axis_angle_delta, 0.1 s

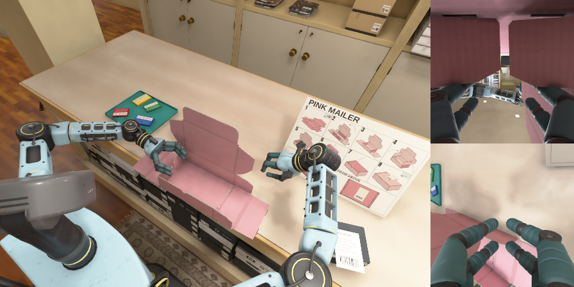R 591 -208 1023, 7 61 -79, 17 -79 -59, 10, tips 19 -13 131, 19 13 131, -19 12 131, -19 -13 131. L 438 95 990, 4 -97 -23, 100 4 1, 70, tips 19 43 131, 19 -43 131, -19 -43 131, -19 42 131. Base. Camera 78 -310 1701, 55 36 -75, 56 -83 2

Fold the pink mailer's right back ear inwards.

right position: -0.3 0.9 -6.2; rotation: 0.24 0.47 -0.85 3.4; thumb: 0.0 -0.1 0.0; index: 0.0 0.0 0.0; middle: 0.0 0.0 0.0
left position: 0.0 0.0 -0.8; rotation: -0.93 0.37 0.03 1.1; gripper: 7.6; thumb: 0.1 0.2 0.0; index: 0.0 -0.3 0.0; middle: 0.0 0.0 0.0; ring: 0.0 0.0 0.0
base: 0.0 0.0 0.0
